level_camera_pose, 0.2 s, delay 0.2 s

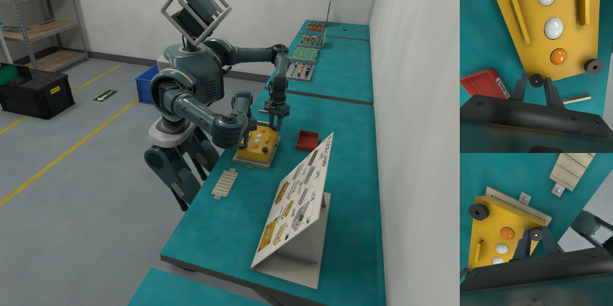R 61 753 1138, 0 100 0, -94 0 -35, 23. L 216 751 1287, 0 100 -2, -67 1 75, 34. Base. Camera 826, 1 57 82, 100 -2 0
R515688534500600500406500465023 L554688572500600498433501575034 B500500500

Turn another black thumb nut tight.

R515688534501600499413501550000 L554688572500600498410500543000
